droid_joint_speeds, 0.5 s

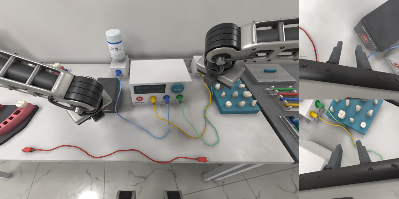R joints 103 43 -108 119 -113 97 -56, 444 -233 179, 35 -41 -84, -75 -66 1, 35. L joints 102 39 -123 132 -120 86 -39, 371 201 100, 35 31 -88, 69 -72 2, 33. Torso joints 415. Base. Head 0 50. Camera 117 0 483, 64 0 -77, 0 -100 0

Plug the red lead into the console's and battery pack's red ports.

[0.00, -0.37, -0.28, 0.30, 0.37, 0.11, 1.36, 0.65, -0.09, 0.88, -0.05, 0.21, -0.17, 0.16, 0.03, 0.67, -0.005, 0.000, 0.000, 0.000, 0.00, 0.00]
